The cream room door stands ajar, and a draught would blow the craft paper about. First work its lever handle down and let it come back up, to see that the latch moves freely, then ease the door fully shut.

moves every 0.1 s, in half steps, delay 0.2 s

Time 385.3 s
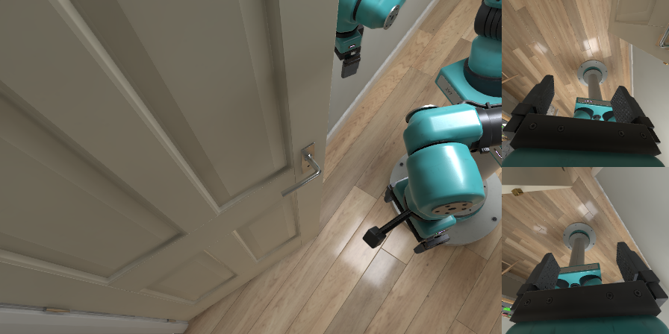C564 R530689411500600500465500594094 L548671298500600500465500594094

hold
L494506504506500502500
L486518512515498507500
L476530517522496511500
L469538524529496514500
L464540526534496517500
L464540526534496517500
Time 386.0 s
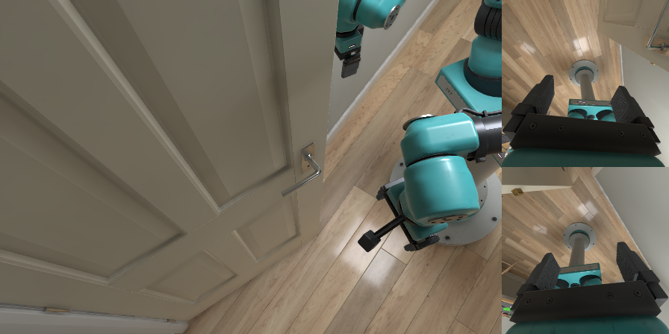C564 R530689411500600500465500594094 L544676301494599512464486592094

L464540526534496517500
L464542526536496518492
L466540527536496518500
L466540527535496515483
L464538526535496515500
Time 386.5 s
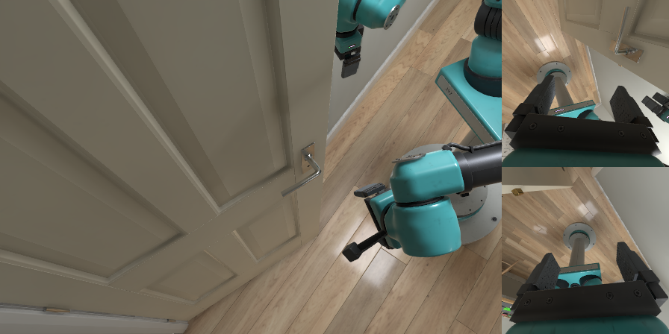C564 R530689411500600500465500594094 L534687308477588543466452581087

L465536524534494517486
L465538524534496517500
L465538524534496517494
L465538524534496517500
L467538523534496517500
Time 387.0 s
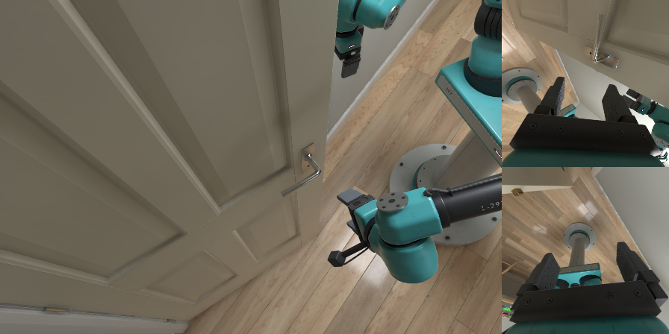C564 R530689411500600500465500594094 L524697316463565567473424559060

L468538521535496515500
L466536521537496516500
L468532521532496517500
L470532520531496516500
L476526515525496512500
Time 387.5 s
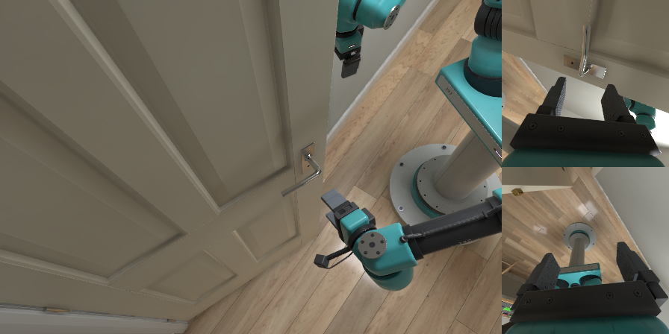C564 R530689411499600500465500594094 L515707322452533581485406530060

L482522511520498509500
L489512507513500506500
L495506503
hold
hold
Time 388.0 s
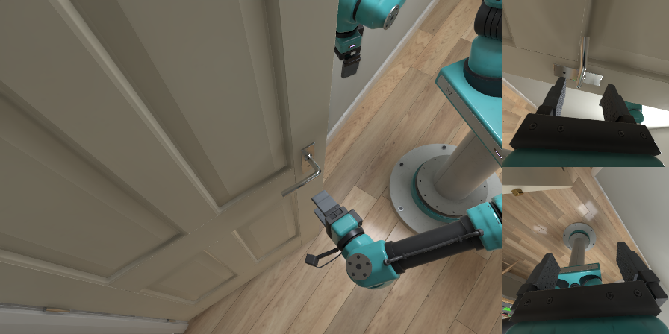C564 R530689411500600500465500594094 L510713325448514585493401512060

L483504520
L464510541
L451514554
L449514555500498500492
L458512547
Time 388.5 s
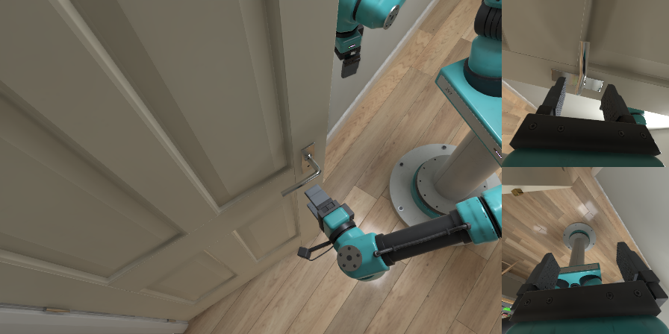C564 R530689411499600500465500594094 L504714331449514585493401512060

L469510532500500500500
L484506518
hold
hold
L500500500500500500460
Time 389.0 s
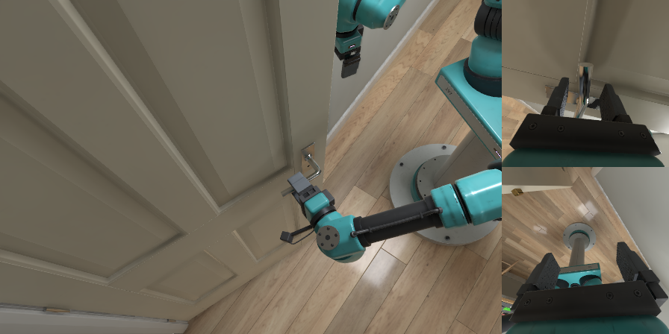C564 R530689411500600500465500594094 L496717340448514585493401512052

L500500500500500500460
L500500500500500500460
L500500500500500500463
hold
hold
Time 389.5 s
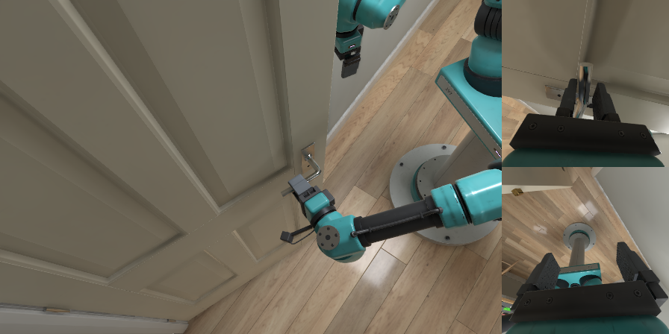C564 R530689411500600500465500594094 L496717340448514585493401512024

hold
hold
L500504500504500493500
L500514500511500485500
L502526501516500478500
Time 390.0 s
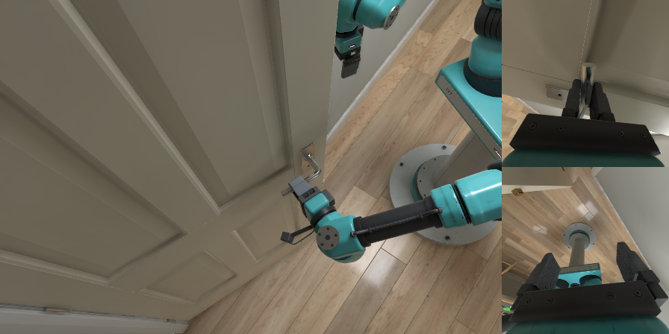C564 R530689411500600500465500594094 L496718340449514585490401510018

L504534501518500470500
L505536504519502468500
L509536505519502468500
L512538508521502467500
L514538509521500467500
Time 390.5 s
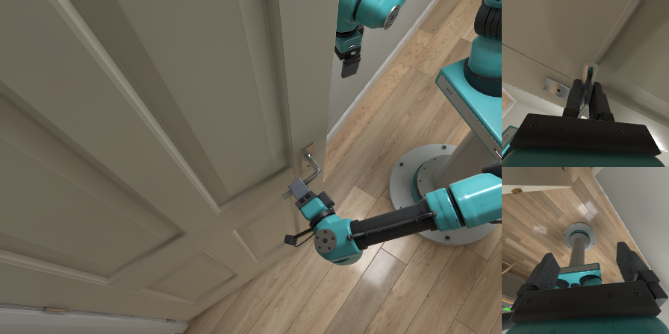C564 R530689411500600500465500594094 L496722340452513587466406495017

L517536512519500466500
L519536512519502468500
L521534513517502472500
L519530512514502477500
L515524511506504487500
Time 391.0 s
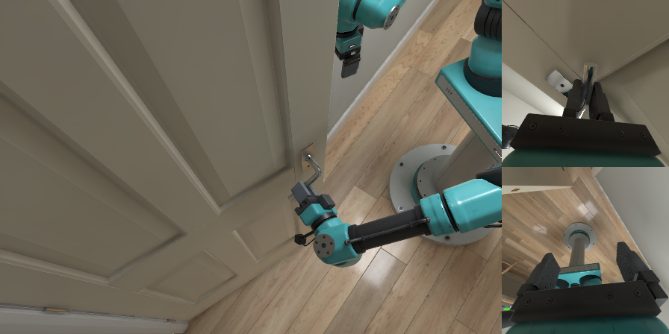C564 R530689411500600500465500594094 L499727341455510589439424478017

L511518510501504496500
hold
hold
L506512506495504509500
L503506505488504519500
L499500502483504528500
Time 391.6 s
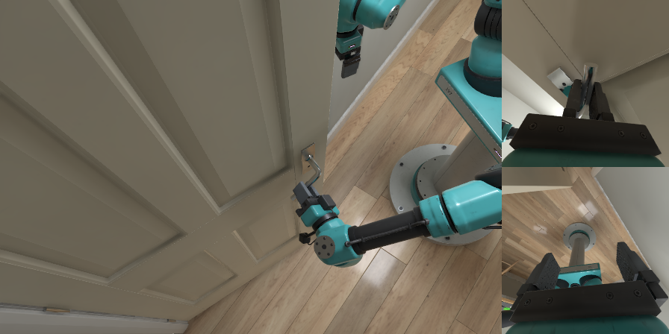C564 R530689411500600500465500594094 L499728342455510589434429474017

L497496501479504531500
L496494501476502534500
L496494501477502533500
L498492499478502531500
L499492497477502533500
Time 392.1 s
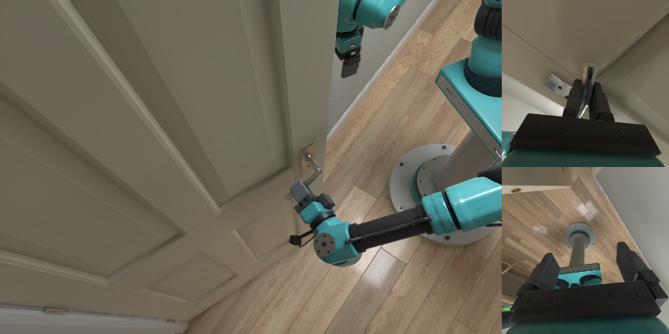C564 R530689411500600500465500594094 L497724341453511587456411488017

L499490497477502533500
L498490499479502531500
L498492499481500527500
L499494497484500524500
L499500497489500513500
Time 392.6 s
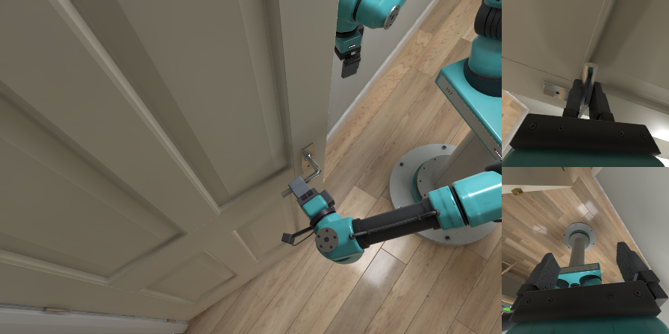C564 R530689411500600500465500594094 L496718340449513585484401506017

hold
hold
L490500511494496511500
L483500526495494509500
L474506542497490501500
L466510552504488495500
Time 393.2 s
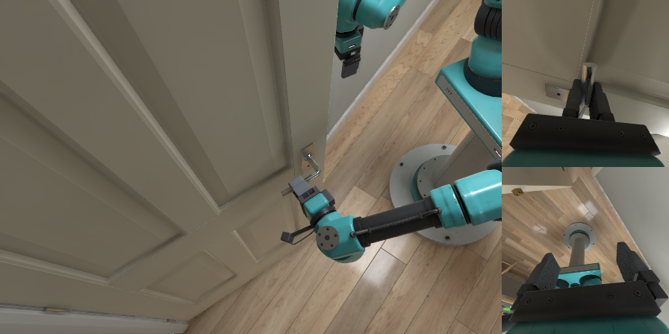C564 R530689411500600500465500594094 L496717341448513585489401509018

L462520559511488485500
L459530562517488478500
L459534562521488473500
L459534562521488473500
L458536564521488473500
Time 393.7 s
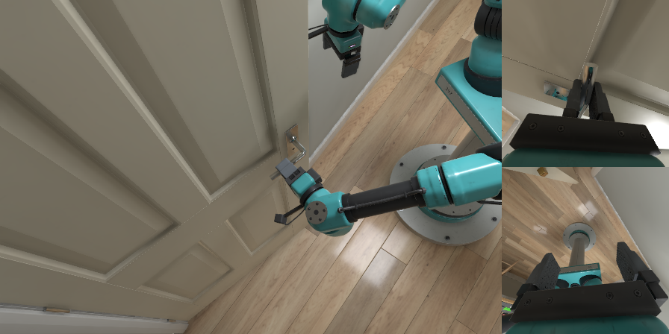C564 R530689411499600500465500594094 L487719355441513580478403500017

L456536566523488474500
L459536562523488474500
L462536559525488474500
L468536553525490474500
L471534550524492476500
